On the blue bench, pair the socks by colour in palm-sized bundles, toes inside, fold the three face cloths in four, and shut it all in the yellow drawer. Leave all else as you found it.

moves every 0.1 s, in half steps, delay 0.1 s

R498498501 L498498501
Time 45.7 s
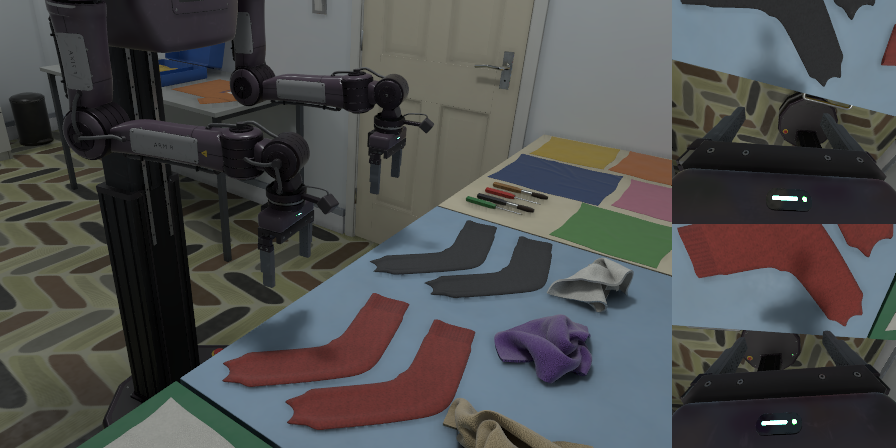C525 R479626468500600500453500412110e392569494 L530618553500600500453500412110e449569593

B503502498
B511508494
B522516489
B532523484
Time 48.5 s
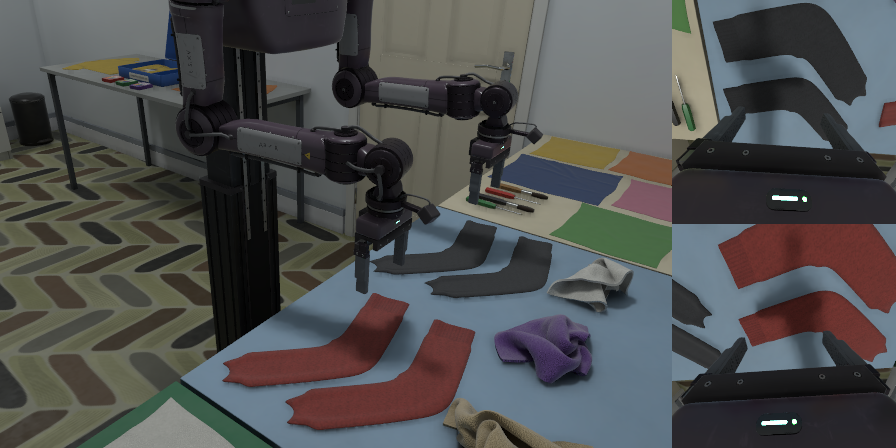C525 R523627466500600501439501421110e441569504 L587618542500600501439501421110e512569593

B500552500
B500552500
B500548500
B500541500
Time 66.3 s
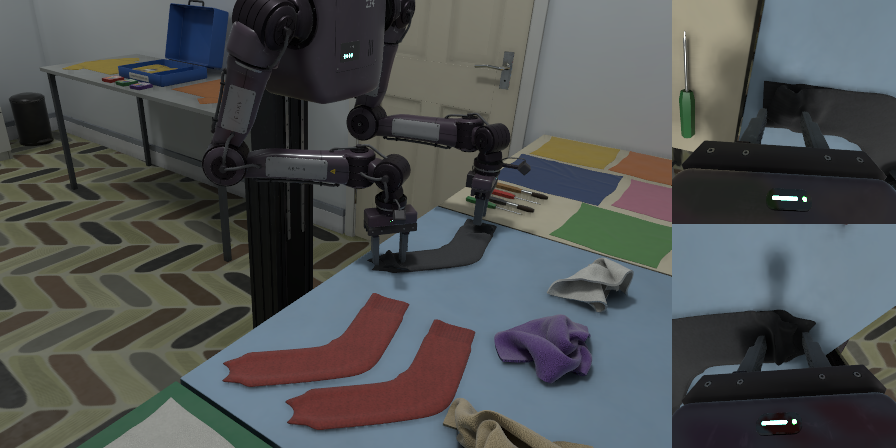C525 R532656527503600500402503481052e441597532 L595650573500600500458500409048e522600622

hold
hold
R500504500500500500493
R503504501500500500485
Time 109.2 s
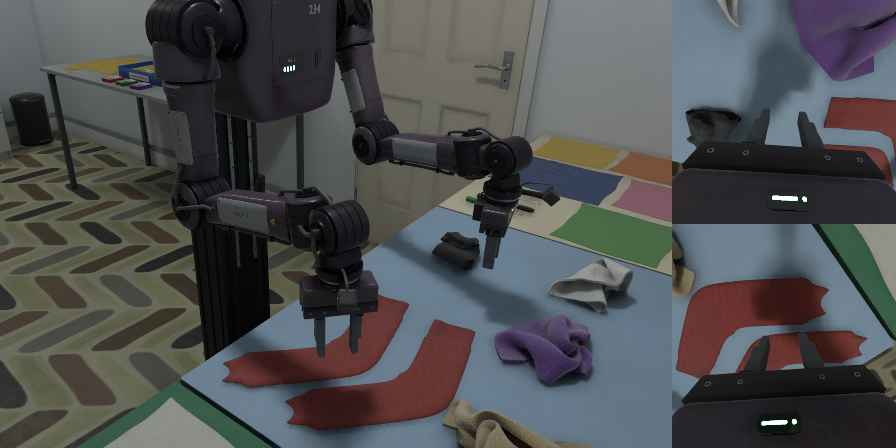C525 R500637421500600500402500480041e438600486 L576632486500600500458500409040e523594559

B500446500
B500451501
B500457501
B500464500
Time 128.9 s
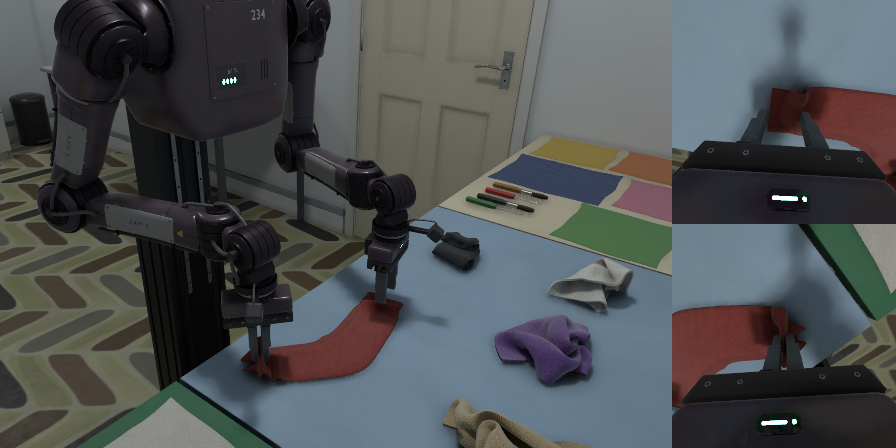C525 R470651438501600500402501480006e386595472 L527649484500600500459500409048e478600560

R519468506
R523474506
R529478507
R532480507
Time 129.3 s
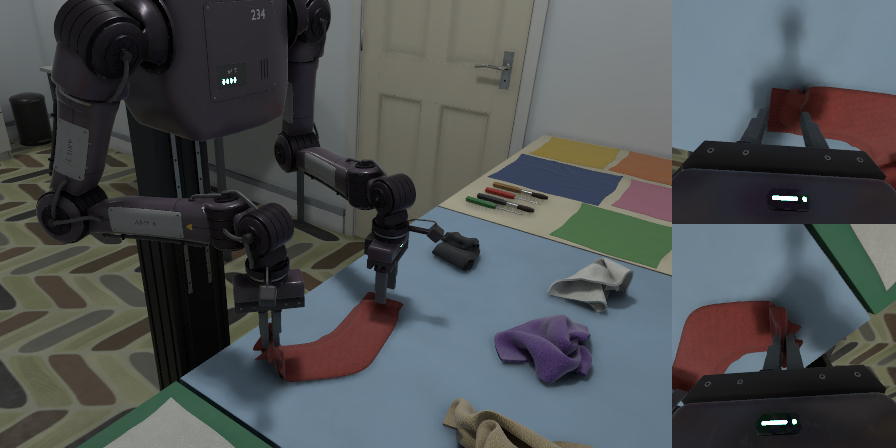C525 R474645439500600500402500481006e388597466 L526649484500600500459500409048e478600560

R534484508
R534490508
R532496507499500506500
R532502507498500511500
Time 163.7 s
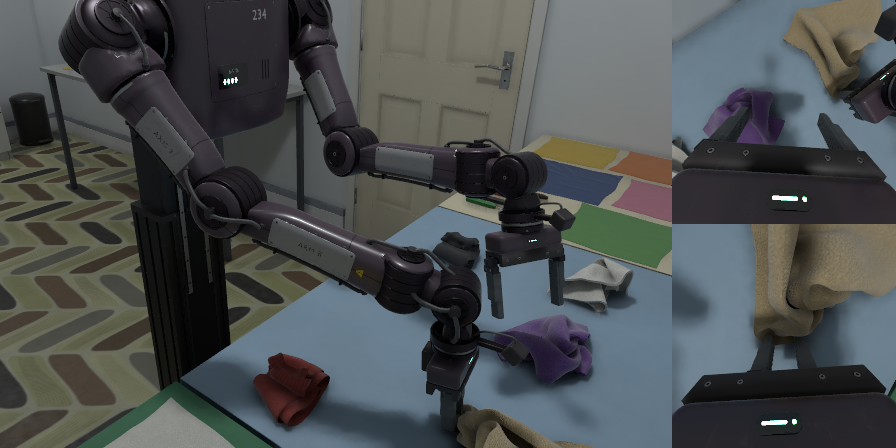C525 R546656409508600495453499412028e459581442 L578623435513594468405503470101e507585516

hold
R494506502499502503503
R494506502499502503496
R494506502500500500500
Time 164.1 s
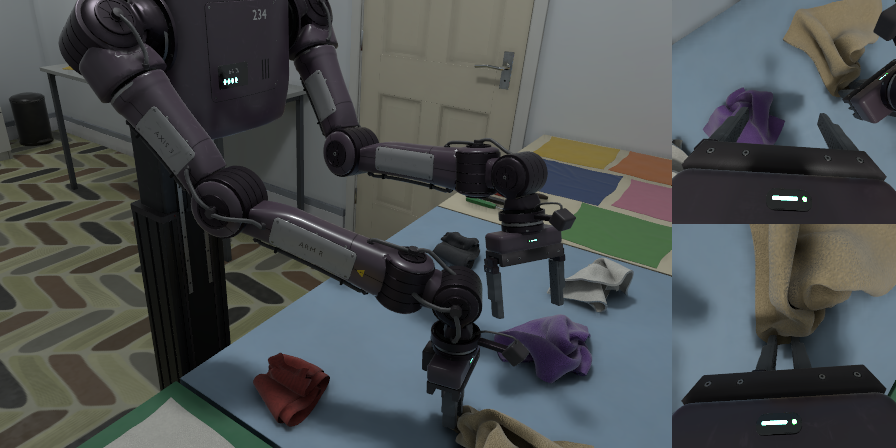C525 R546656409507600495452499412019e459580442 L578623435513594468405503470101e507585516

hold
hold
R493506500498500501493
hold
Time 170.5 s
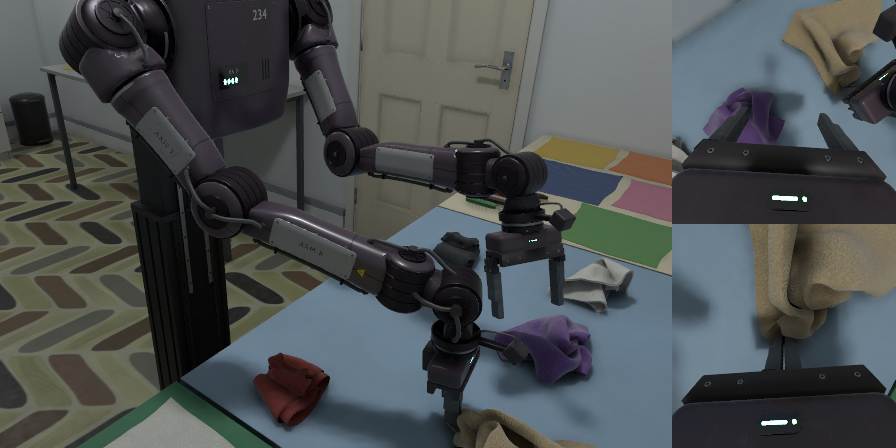C525 R546656409507600494452498412003e459581442 L579623435513594468405503470101e507585516

R481476511497506495500
R479468512495506493500
R480464514495506493500
R483464514495506493500
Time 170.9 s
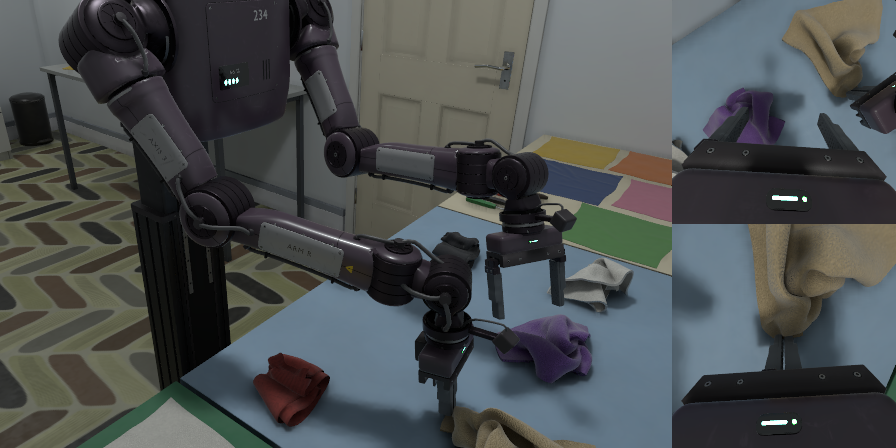C525 R544652410510599492449498414002e453586445 L579623435513594468405503470101e507585516

R486468512497506495500
R490480507
hold
hold
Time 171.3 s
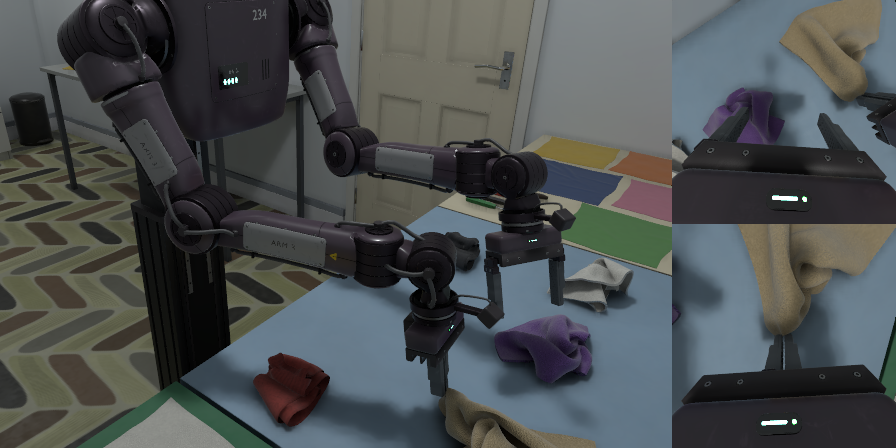C525 R541646413513599489446498416002e447590447 L578623435513594468405503470101e507585516

hold
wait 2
R498496501
hold
hold
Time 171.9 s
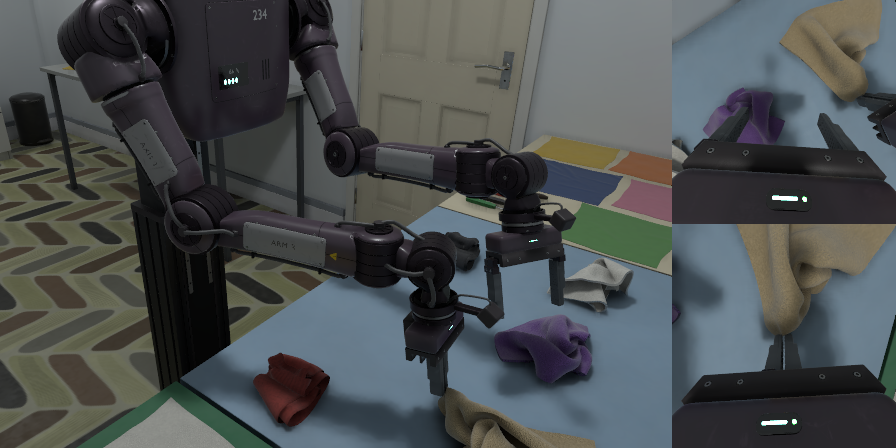C525 R541646413513599489446498416002e447590447 L579623435513594468405503470101e507585516

hold
R479498519 L489500505502504499497
R459498535500502500500 L482504510504508499496
R449500542501504502500 L477506513504510499500
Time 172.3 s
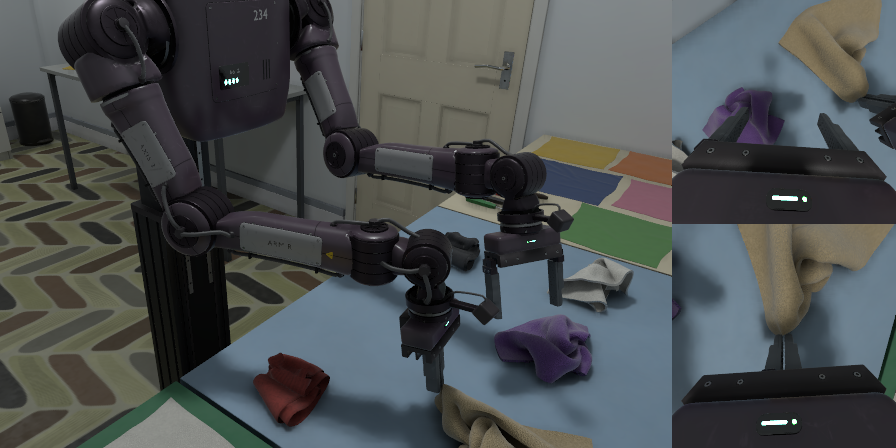C525 R538646415513599489446498416002e445591448 L577624435513594469404504472101e507586516

R452498543 L477504513503510498500
R452500543503502501500 L481506511503510498500
R452502540 L482506510504510499496
R453500542501502502500 L481506511504510499500
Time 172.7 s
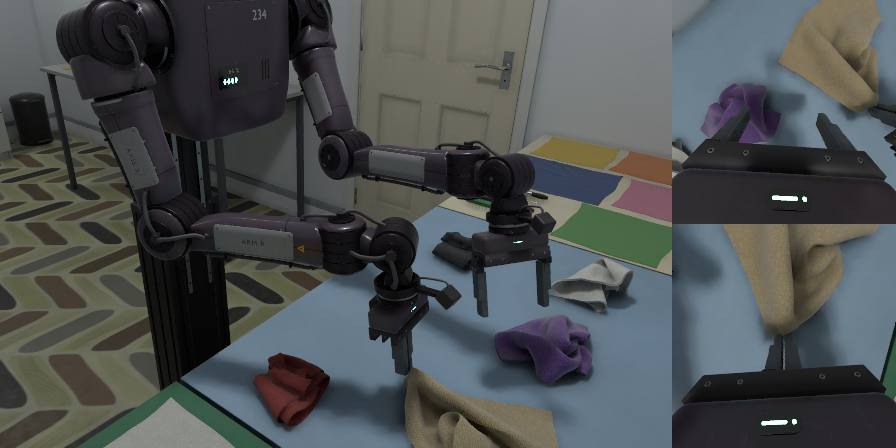C525 R527645424513599490444499417002e434597453 L573625437512595471402506479093e505588518

R453500542502502503500 L481506511504510499500
R451500541502502503500 L481506511503510498500
R452498543501502502500 L478506510503510498497
R453500542501502502500 L478506510504510499500
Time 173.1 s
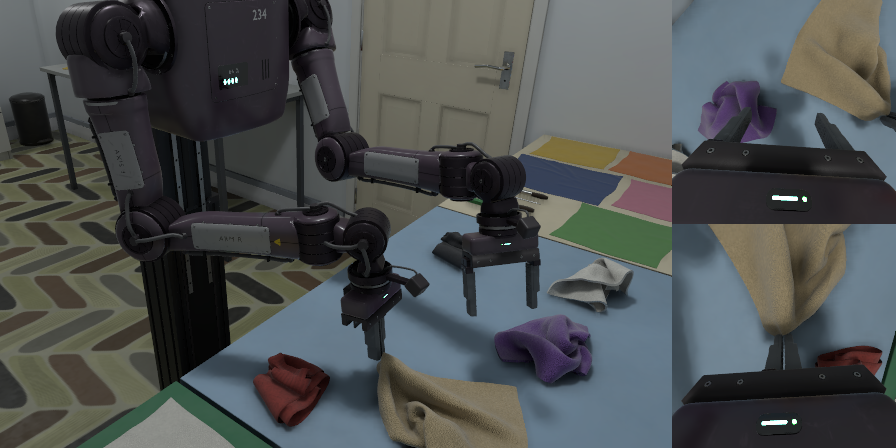C525 R517645433511599491443499418002e424599456 L569627440511596473401507487090e503589520

R453500542501502502500 L481506511504510499500
R452500540501502502500 L481506511504510499500
R453500542502502503500 L481506511503510498496
R452500540502502503500 L481504511503510498500
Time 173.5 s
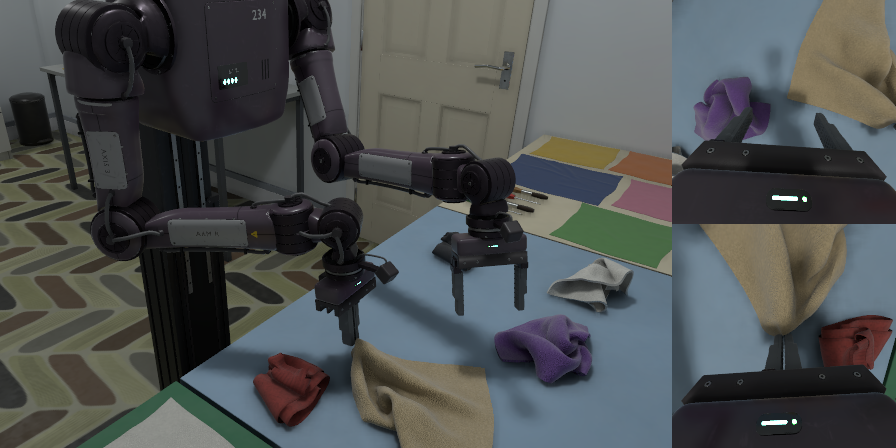C525 R506646442510599492442499419002e413600458 L565628441509596475400508495086e501591522

R453500542 L479506512504510499500
R453500542503502501500e457496512 L480506509504510499500
R453498542e459496511 L480506509503510498496
R453498542501502502500e461494503 L481506511503508498500
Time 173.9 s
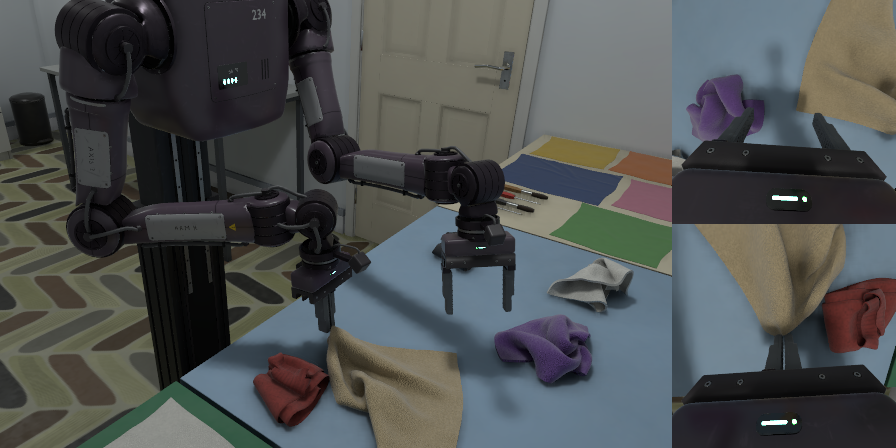C525 R496646451509599494441500420002e402600460 L561630443509597478401510503082e499592524

R451500541502502503500 L481506511504508499500
R452500540 L481506511504510499500
R457500539501502502500 L481506511504510499500
R474500525 L488502508
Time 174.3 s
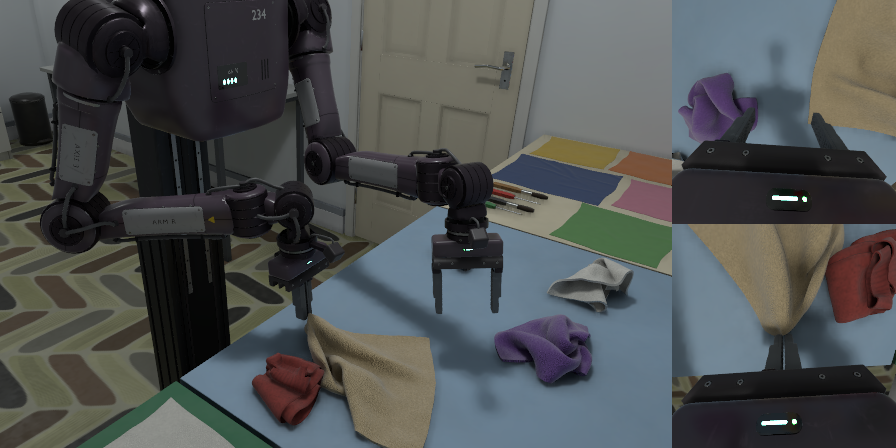C525 R486645460507600494440500420002e392598459 L556632446508598480401510511082e497594526

hold
hold
hold
R498498501
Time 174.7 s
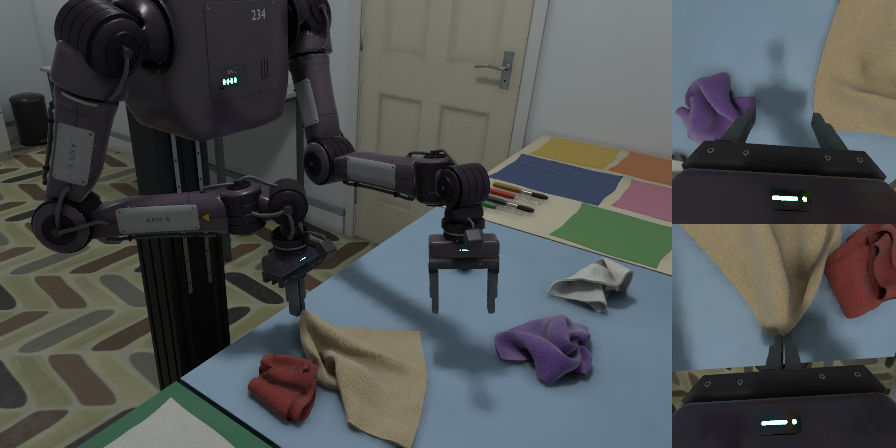C525 R484646462507600495439500421002e390597458 L556632446508598481401510512082e497594527

hold
L497496502
hold
hold
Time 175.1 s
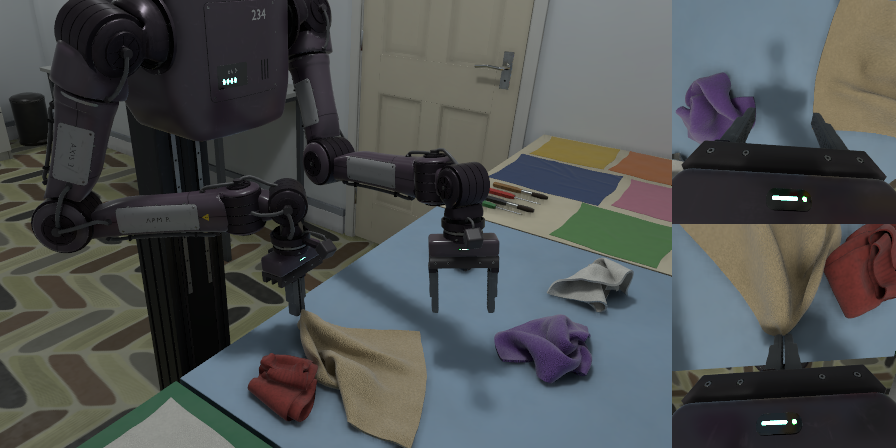C525 R483645462507600495439500421002e390597458 L555632446508598481401510512082e497594527

hold
L472514519503500501486
L447528536507498503473
L443532541508496504500
L449530535508496504460
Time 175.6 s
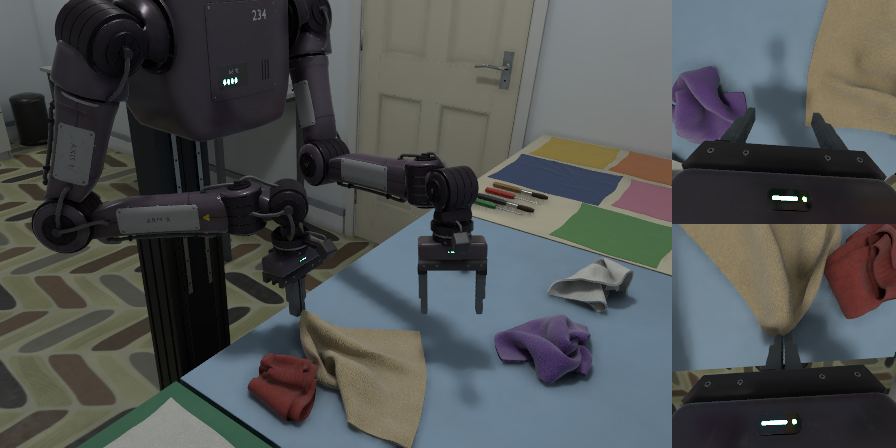C525 R484646462507600495439500421002e390597458 L550635450507598483401509511082e493596531

L455534530508496504500
L463534528508496504460
L471532522508496504500
L477532516509496503500
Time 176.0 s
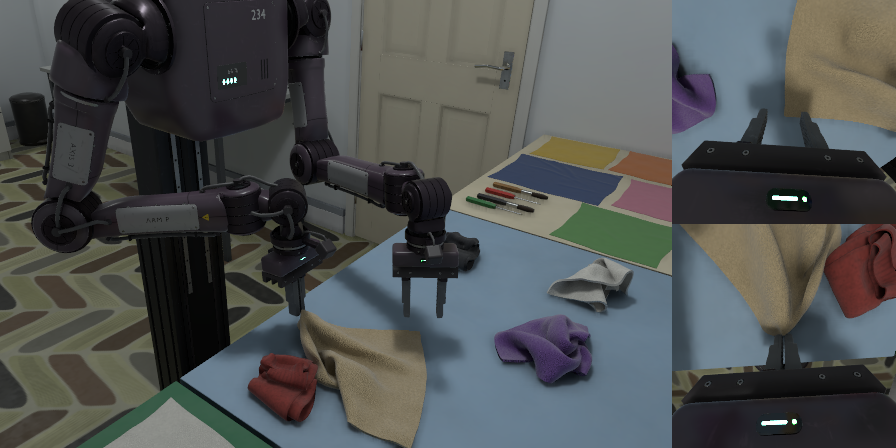C525 R483646462507600495439500421002e390597458 L540643457504599489401505509040e488599538

L482534512509498503500
L488534511508500504500
L493530507508500504500
L493526505507500503500
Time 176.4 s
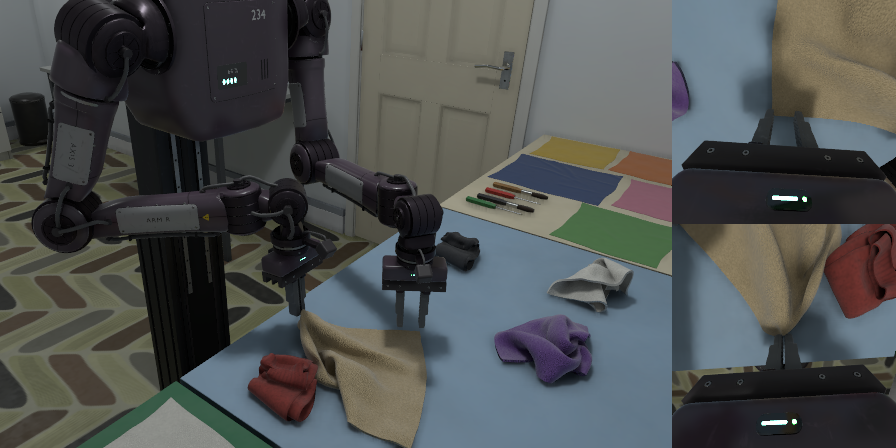C525 R483645462507600495439500421002e390597458 L536650459502600496400502507029e489599539

L497520502504500502500
L499516503
L498510501
L498508501500500500497
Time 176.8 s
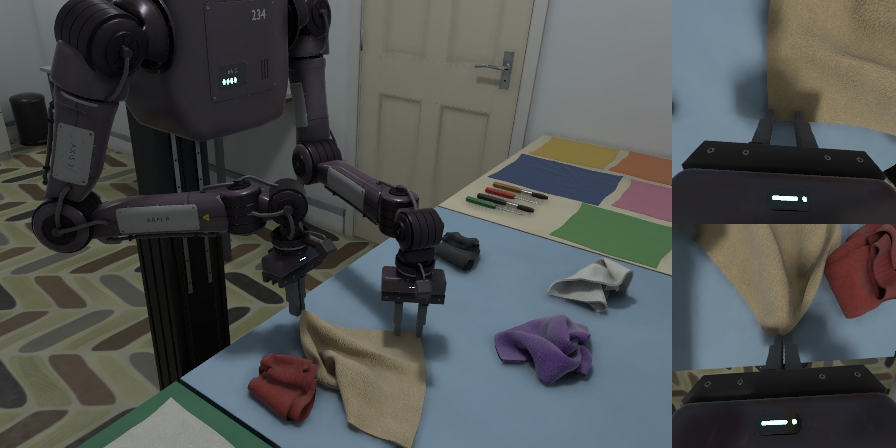C525 R484645462507600495439500421002e390597458 L535655460500600500400500507029e490599538

L499506503500500500496
L498504504500500500509
hold
hold
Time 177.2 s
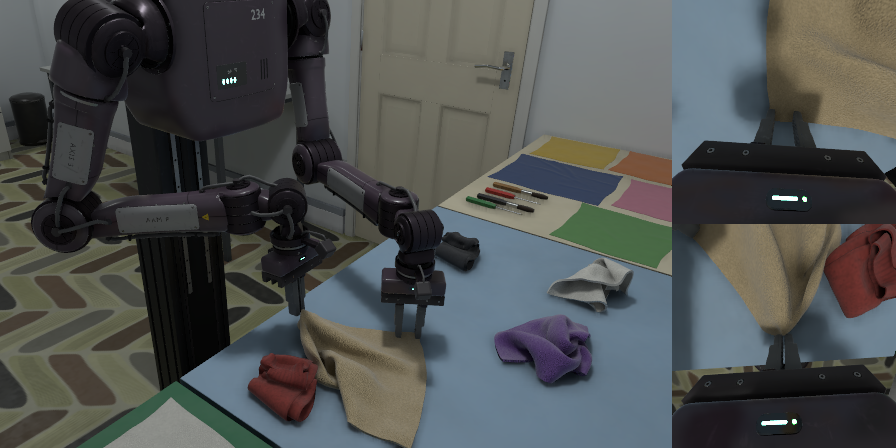C525 R483645462507600495439500421002e390597458 L535656460500600500400500507025e490599538

hold
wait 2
L497504502500500500492
L494504502500500500490
L492504503
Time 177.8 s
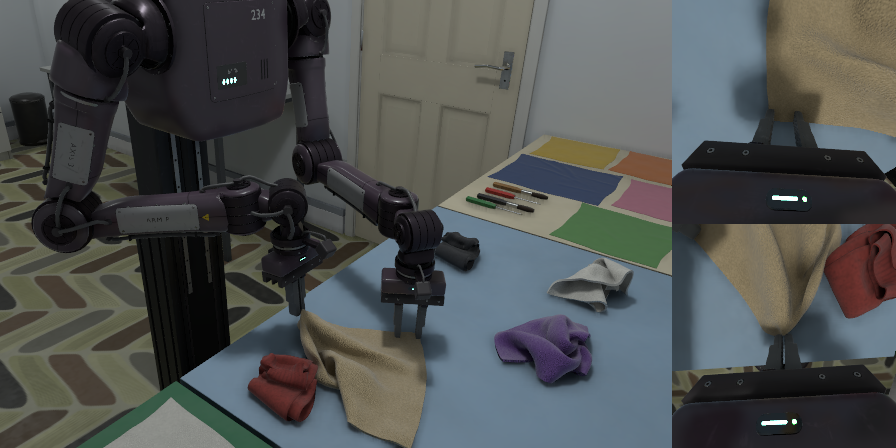C525 R483645462507600495439500421002e390597458 L535656460500600499400500507028e490599538

L491504504
L491504504
L492504503502500499491
L492504503
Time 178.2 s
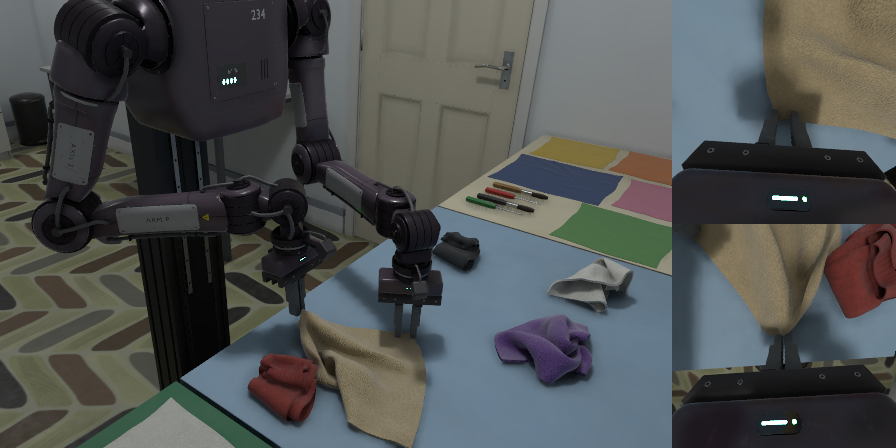C525 R483645462507600495439500421002e390597458 L534656460500600500400500507011e489599539

L495504503500500500495
L492504503
L492504503
hold
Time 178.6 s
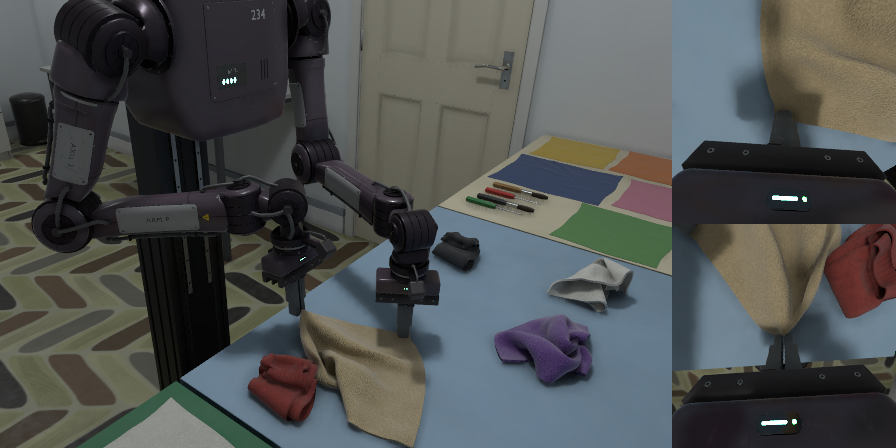C525 R483646462507600495439500421002e390597458 L533656460501600500400501507000e489599539

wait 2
L495496503
L492488503501500502515
L489490502
L487494502500500500531
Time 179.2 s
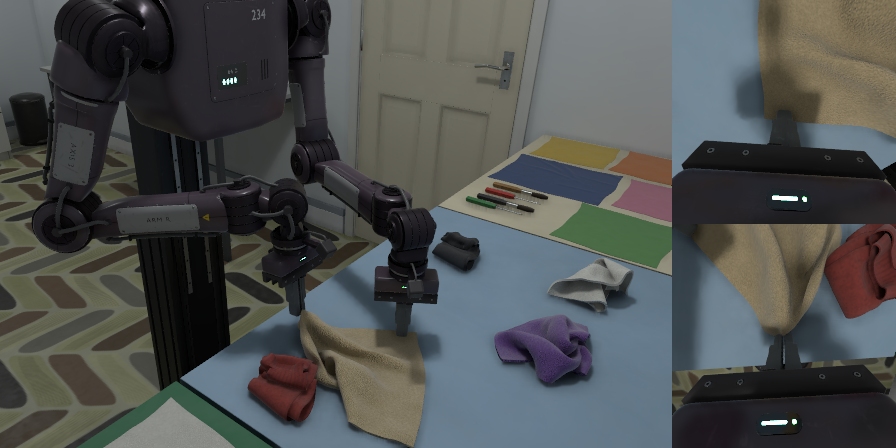C525 R484646462507600495439500421002e390597458 L532655460500600500400500507000e488599539

L485496503
L485496503500500500529
L487498502
L489500502
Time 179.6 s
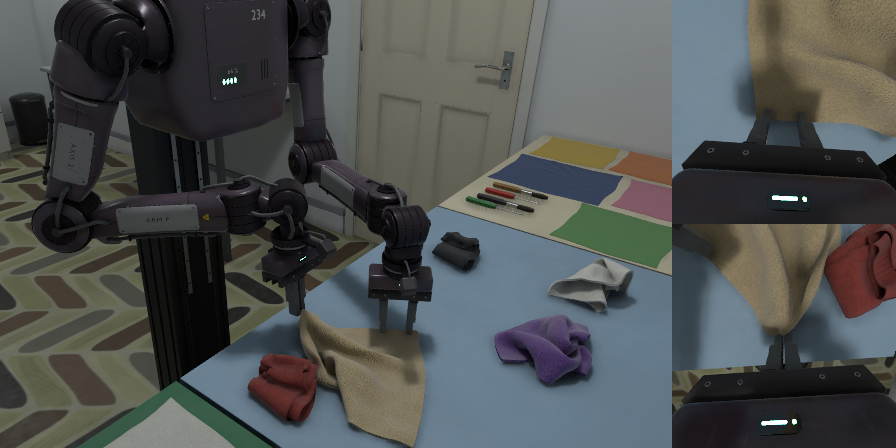C525 R483645462507600495439500421002e390597458 L529654460500600500400500507045e487599540

L492504503
L497508502
L498510501
L498508501
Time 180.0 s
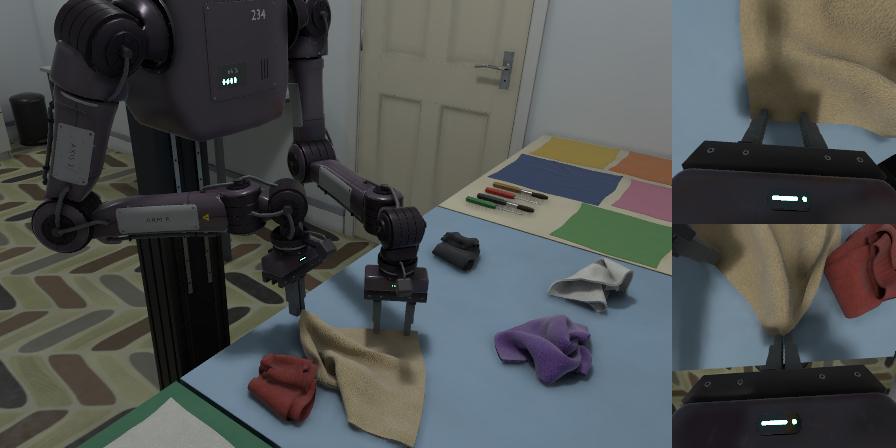C525 R483645462507600495439500421002e390597458 L528655460500600500400500507046e487599541

hold
L498504501
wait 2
L503496501
L508490502
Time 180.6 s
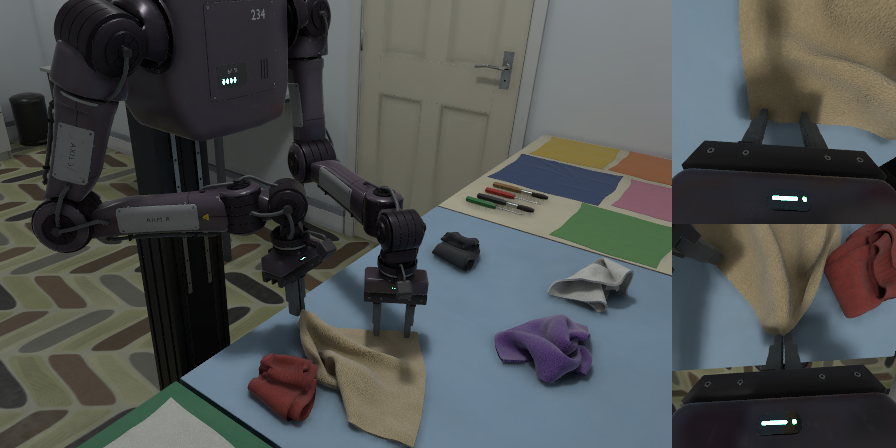C525 R483645462507600495439500421002e390597458 L528656460500600500400500507046e487599541

L516492501499500498500
L519496499
L513500501
L503504501
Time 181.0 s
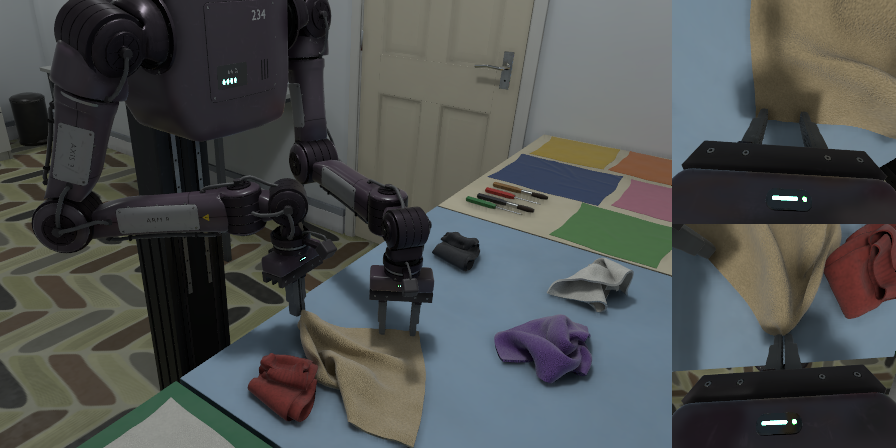C525 R484645462507600495439500421002e390597458 L531655460501600500400501507046e488599540

L498506501
L498506501
hold
L499504503
